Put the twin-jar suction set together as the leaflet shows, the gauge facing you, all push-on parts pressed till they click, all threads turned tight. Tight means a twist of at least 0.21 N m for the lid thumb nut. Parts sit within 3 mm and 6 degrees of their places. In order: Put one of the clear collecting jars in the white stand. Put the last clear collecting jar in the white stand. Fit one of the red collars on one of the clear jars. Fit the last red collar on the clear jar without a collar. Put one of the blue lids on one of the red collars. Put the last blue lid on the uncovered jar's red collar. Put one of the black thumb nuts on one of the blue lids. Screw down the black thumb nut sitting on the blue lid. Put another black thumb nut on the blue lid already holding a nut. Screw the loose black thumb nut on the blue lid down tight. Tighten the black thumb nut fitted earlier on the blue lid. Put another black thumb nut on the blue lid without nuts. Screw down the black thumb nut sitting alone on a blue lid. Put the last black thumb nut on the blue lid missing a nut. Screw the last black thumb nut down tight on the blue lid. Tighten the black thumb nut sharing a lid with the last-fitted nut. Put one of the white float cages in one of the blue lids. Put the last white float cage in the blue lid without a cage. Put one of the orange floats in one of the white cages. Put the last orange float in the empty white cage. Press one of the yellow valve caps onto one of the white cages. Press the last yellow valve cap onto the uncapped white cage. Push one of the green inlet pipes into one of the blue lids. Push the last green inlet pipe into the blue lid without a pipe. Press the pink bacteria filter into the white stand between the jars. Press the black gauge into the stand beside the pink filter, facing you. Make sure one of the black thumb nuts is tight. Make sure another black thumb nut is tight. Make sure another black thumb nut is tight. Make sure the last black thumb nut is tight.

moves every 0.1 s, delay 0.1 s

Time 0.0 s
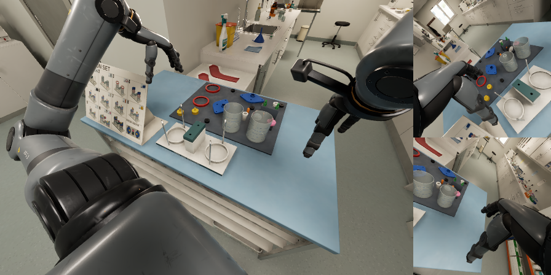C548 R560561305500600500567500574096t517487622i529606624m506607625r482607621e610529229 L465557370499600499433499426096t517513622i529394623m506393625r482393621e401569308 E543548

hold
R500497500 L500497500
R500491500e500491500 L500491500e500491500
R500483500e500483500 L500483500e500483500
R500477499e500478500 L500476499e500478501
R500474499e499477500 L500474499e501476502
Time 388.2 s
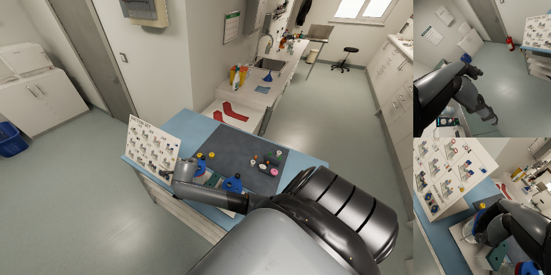C546 R478666350499600500519501598019t515528623i525564625m506563624r487541558e559622289 L355558218500600499562499421096t517513622i529394623m506393625r482393621e407570145 E462545

R499500500500543499500
R499500500500523499500
hold
hold
hold
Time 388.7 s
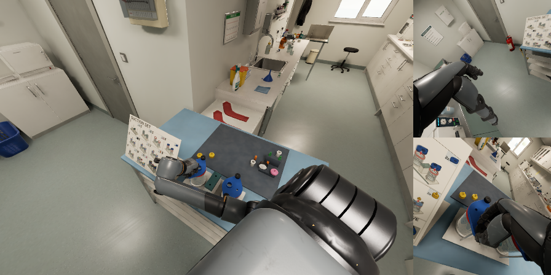C546 R478666350500600500564500577019t515528623i525564625m506563624r487542556e540626286 L355558218501600499562499421096t517513622i529394623m506393625r482393621e407570145 E462545

R499500500500498499500t502510498i500495499m500496499
R499500500500493499500t500501500i500499500m500499500
R500500500500475500500t500499500i500501500m500501500e529497506
R500500500499457500500t500498500i500501500m500502500
R500500499499448500500t500498500i500502500m500502500
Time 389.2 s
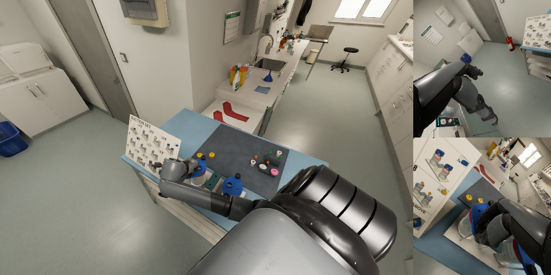C546 R478666350501600500542500591022t515526624i525565626m506564625r487542556e546625287 L355559218501600499562499421096t517513622i529394623m506393625r482393621e407570145 E462545

R501500499499447501500t500498500i500502500m500503500e557479516
R501500499500447501500t500496500i501507499m500506499r500499503
R500500499500447500500t501497500i501505499r500499505
R500500499499447500500m500503500r500499505e540458534
R500500500499447501500t501500500r500499506
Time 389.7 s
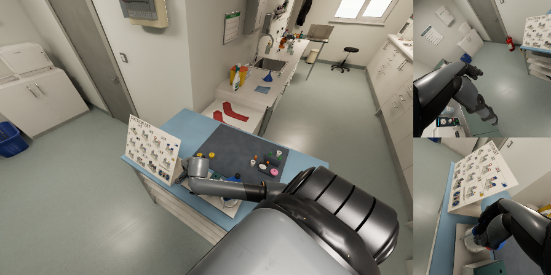C546 R478666349502600500446500584032t516522624i526571625m506571624r487541560e573613297 L355558218501600499562499421096t517513622i529394623m506393625r482393621e407570145 E462545

R501500501499449501500r500499505
R501499501498452501500i500499500r500500504
R501498502499457500500
R502498504499462500500
R502499503499463500500r500500501
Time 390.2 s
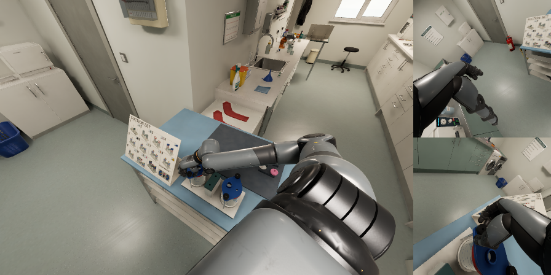C546 R478666349501600501401501510032t517523624i526571625m506571625r487540566e580586320 L355558218500600499562499421096t517513622i529394623m506393625r482393621e407570144 E462545

R501499502499463500500
R500499501499462500500
R498498500498466500500
R498498499499480500500
R499499499499493500500
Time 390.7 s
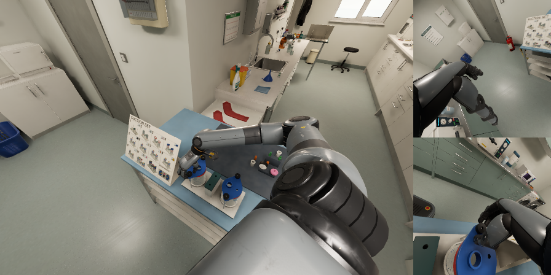C546 R478666350500600501414501448032t517523624i526571625m506571625r487540567e570578331 L355558218501600499562499421096t517513622i529394623m506393625r482393621e407570144 E462545

hold
hold
R500499500
hold
R499499501
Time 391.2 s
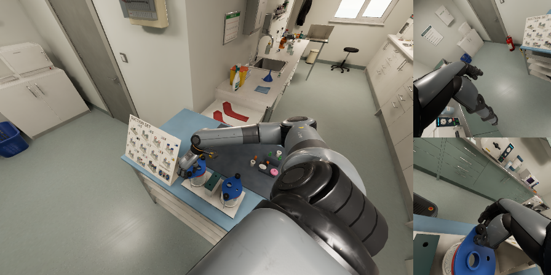C546 R478666349500600500416500446032t517523624i526571625m506571625r487540567e568579332 L355558218501600499562499421096t517513622i529394623m506393625r482393621e407570145 E462545

hold
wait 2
Rt500504500i500496500m500496500
R501500499500501501500t500505500i500495500m500495500
R501500499500503501500t500505500i500495500m500495500
R501500500500507500500t500504500i500495500m500495500
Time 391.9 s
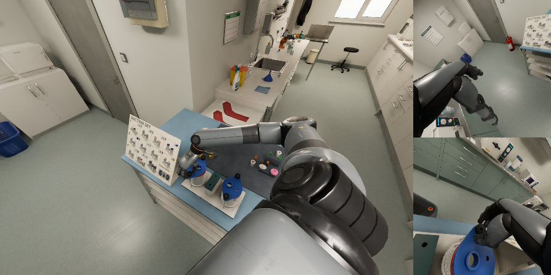C546 R478666349500600500415500447026t517525624i525568625m506568625r487540567e569579331 L355558218501600499562499421096t517513622i529394623m506393625r482393621e407570144 E462545

R501501501501519500500t500499500i500497500m500495500
R501501501501532500500i500500499m500498500
R501501500500537500500t501506499i500496499m500499499r500500499e522502486
R500500499500537501500t501513497i499493498m500496497r500500497
R500500498500535501500t502517496i499491498m500493497
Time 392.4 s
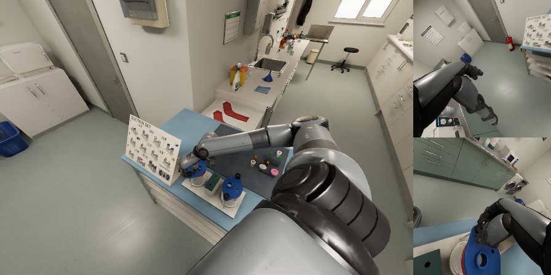C546 R479666350501600500401501486022t516526624i525566624m506565625r487540567e576577328 L355559218501600499562499421096t517513622i529394623m506393625r482393621e407570145 E462545

R499500498500537501500r500500497
R498500498500543501500m500492497r500500497
R499500499501549501500r500500497
R499500499501552500500r500500497
R499500500501553500500
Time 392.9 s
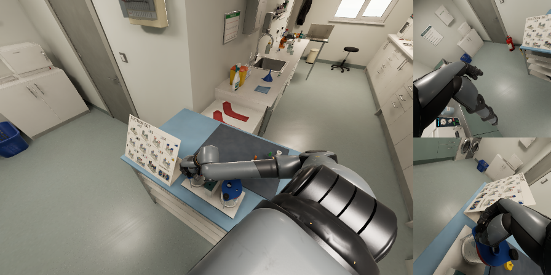C546 R478666349500600499419500559020t515528623i525564624m506564624r487540562e581598309 L355558218501600499562499421096t517513622i529394623m506393625r482393621e406570144 E462545

R499500500501554500500i499492498r500500497
R499500500501554500500
R499500501500554499500e447530479
R499500501500553499500r500501499
R499500501500553499500
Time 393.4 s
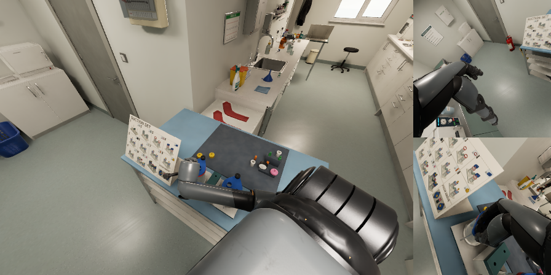C546 R478666350499600500505501600019t516528624i525564625m506564624r487540558e561621291 L355558218500600499562499421096t517513622i529394623m506393625r482393621e407570145 E462545

R500499500500547499500
R500499500500527499500m500493498r500501499
R500500500500509499500
hold
Rt504516495r500501499
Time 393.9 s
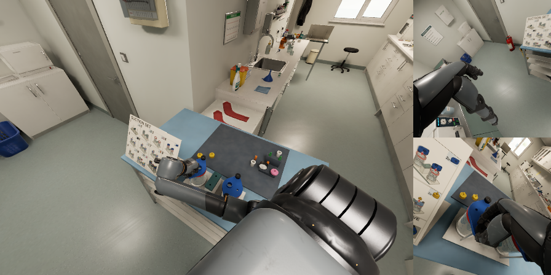C546 R478666350500600500564500577019t515528624i525564625m506564625r487542557e541625286 L355559218501600499562499421096t517513622i529394623m506393625r482393621e407570144 E462545

hold
Rt503515496i499493498m500494498
R500500500500498500500t501507499i500497499m500497499
R500500500500496499500t499500500i500501500m500501500r500499501
R500500500500481499500t500499500e522497507
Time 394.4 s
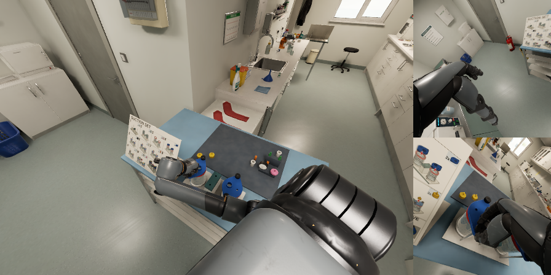C546 R478666350500600500563500578020t516528624i525564625m506564625r486543556e541625286 L355558218501600499562499421096t517513622i529394623m506393625r482393621e407570144 E462545

R500501501500462500500t500498500i500501500m500502500
R501501500499451500500t500498500i500502500m500502500
R501500499499447500500t500496500i500504500m500504500e558480516
R501500499499446501500t500496500i500505500m500505500r500499504
R501500499499447501500t500498500r500498506
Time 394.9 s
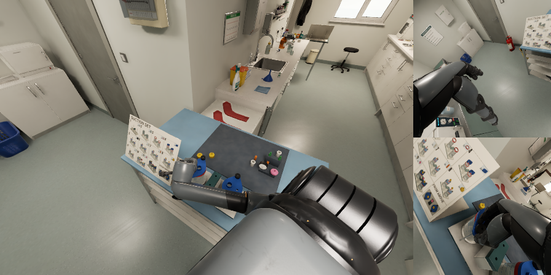C546 R478666350501600500500500600026t516525624i525568625m506567625r487542557e562620292 L355558218501600499562499421096t517513622i529394623m506393625r482393621e407570145 E462545

R500499500500447501500r500498506e543460531
R500499500499447501500r500500506
R500499500499448500500t501500500r500500504
R500499500499450501500
R501499502499454501500
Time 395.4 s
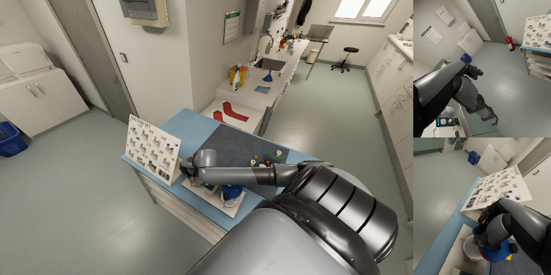C546 R478666349502600500416501554032t516522624i526571625m506571625r487540565e581598310 L355558218501600499562499421096t517513622i529394623m506393625r482393621e407570145 E462545

R502498503499460501500
R502498503499463500500
R501499502499463500500
R500499501499462500500
R499498500499463500500
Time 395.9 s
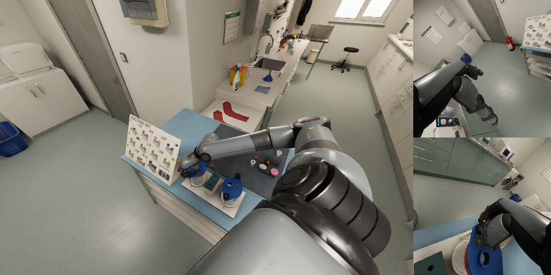C546 R479666350501600501402501480032t517522624i526571625m506571625r487540566e575576329 L355558218500600499562499421096t517513622i529394623m506393625r482393621e407570144 E462545

R498498499499475500500
hold
R499499500499498500500
R500499500
hold
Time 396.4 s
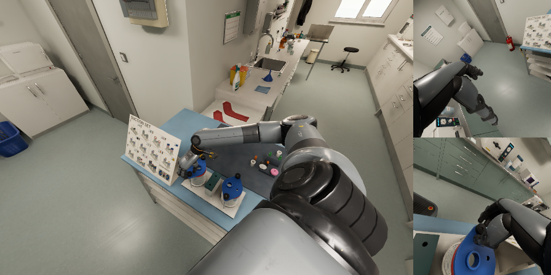C546 R478666349500600500416500446032t517522624i526571625m506571625r487540566e569578332 L355558218501600499562499421096t517513622i529394623m506393625r482393621e407570144 E462545

hold
hold
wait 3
R501500499500501500500t500506500i499494500m500494500
R501500499500502501500
R501500500500503501500i499494500m500494500
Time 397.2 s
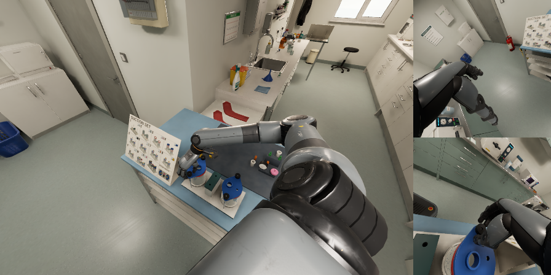C546 R478666349500600500416500446030t517523624i526570625m506570625r487540566e569578332 L355558218501600499562499421096t517513622i529394623m506393625r482393621e407570145 E462545

R500500501500506500500t500505500i499494500m500499500
R500501501500518499500t500501499i500498499m500498499
R501501501501531500500t500507498i500496498m500496498r500500499
R501501501501536501500t501513496i499493497m500493497r500500497e522502486
R500500500500536501500t501515496i499491498m500492497e522516479
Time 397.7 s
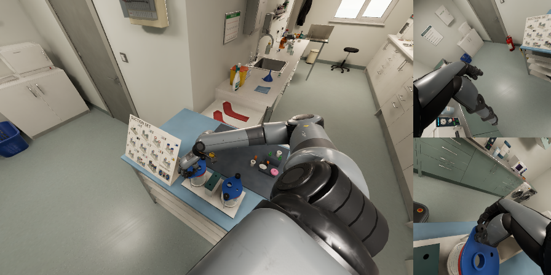C546 R479666349501600500404501471021t517528623i525566625m506566625r487540566e573576330 L355558218501600499562499421096t517513622i529394623m506393625r482393621e407570145 E462545

R499500500500536501500i499491498r500500497e520530472
R499500499500537501500r500500497
R499500499500542500500t502514496
R499501500501548500500r500500497
R500500500501552500500
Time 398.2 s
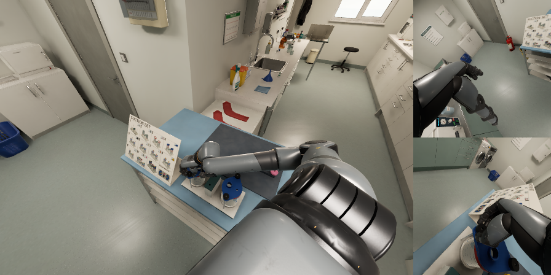C546 R478666349500600499409501540019t516529623i525564625m506565624r487540561e582592314 L355558218501600499562499421096t517513622i529394623m506393625r482393621e407570144 E462545

R500500501501553500500r500501497
R500501501501554500500
R501500501501554499500
R501500501500553499500r500501499
R501500501500553499500e443522483
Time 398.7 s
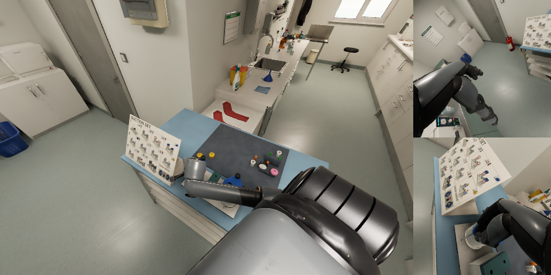C546 R478666350499600500484500599019t517529623i525565625m506564624r487541558e567618292 L355558218501600499562499421096t517513622i529394623m506393625r482393621e407570145 E462545

R501500500500553499500
R501500500500548499500m500494498r500501499
R501500499500528499500
R501500499500509499500
hold
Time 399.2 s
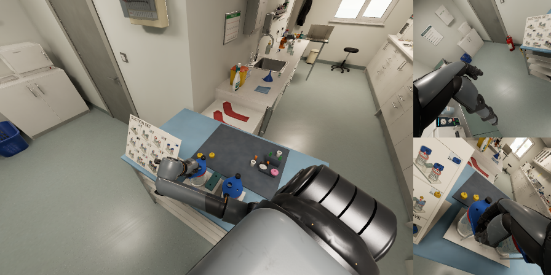C546 R479666350500600500563500578019t517529623i525564625m506564624r486542557e541626285 L355559218501600499562499421096t517513622i529394623m506393625r482393621e408570144 E462545

hold
R501500499500498500500t501510497i500494498m500496498
R501500500500493500500t500503500i500498500m500499500
R501500500500475500500t500499500i500501500m500501500e530497507
R501500500500457500500t499499500m500502500
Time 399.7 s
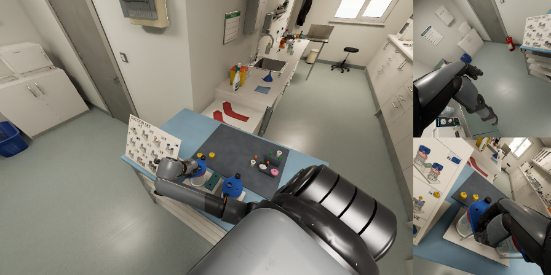C546 R478666350500600500561500579019t517529623i525565625m506564624r486543556e541626285 L355558218501600499562499421096t517513622i529394623m506393625r482393621e407570144 E462545

R501500499500448500500t500499500i500502500m500502500
R501500499499447500500t500498500i500503500m500503500e558479517
R500501499499446500500t500496500i500505500m500505500r500499502
R499500500500446501500t499495500r500499505
R500499499500446501500t499497500r500497506e542458533
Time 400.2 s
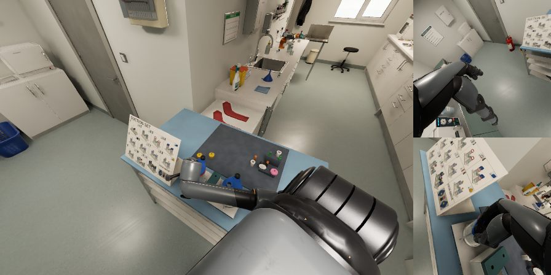C546 R478666350501600500475500597027t517525624i525568625m506568625r486542557e568617294 L355558218501600499562499421096t517513622i529394623m506393625r482393621e407570145 E462545

R500499499499446501500t500499500r500498506
R500499499499448501500r500499505
R500498500499451501500
R500498501499456501500r500501502
R501498503499461501500
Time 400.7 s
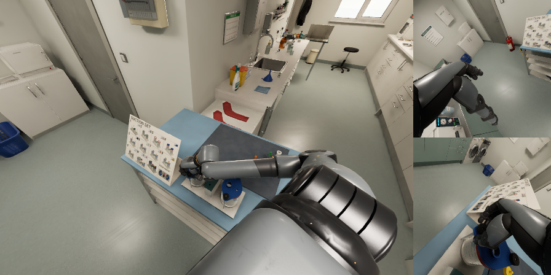C546 R478667349501600501406501533032t517522624i526571625m506571625r487540565e582592315 L355558218500600499562499421096t517513622i529394623m506393625r482393621e407570144 E462545

R502499502499463500500r500500501
R501498501500463500500
R500498500499461500500
R499498499499465501500
R498498499499479501500
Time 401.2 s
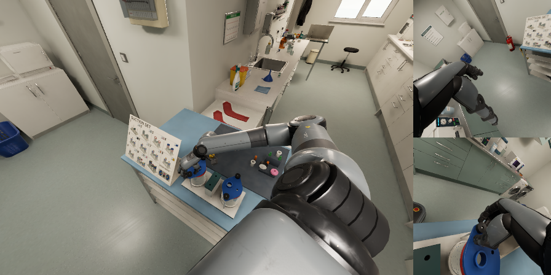C546 R479667350501600501407501463032t517522624i526571625m506571625r487540567e572577330 L355558218501600499562499421096t517513622i529394623m506393625r482393621e407570145 E462545

hold
hold
hold
hold
Rt500501500i500498500m500499500
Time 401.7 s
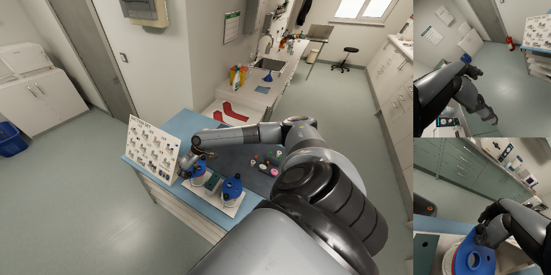C546 R478666349500600500416500446032t517522624i526571625m506571625r487540567e569578332 L355558218501600499562499421096t517513622i529394623m506393625r482393621e407570145 E462545

R500500501499501500500t500505500i499494500m500495500
R500500501499503500500
R500500500500507500500t500505500i499494500m500495500
R501500500501519500500t500504500m500495500
R501500500501531500500t500504500i500499500m500495500
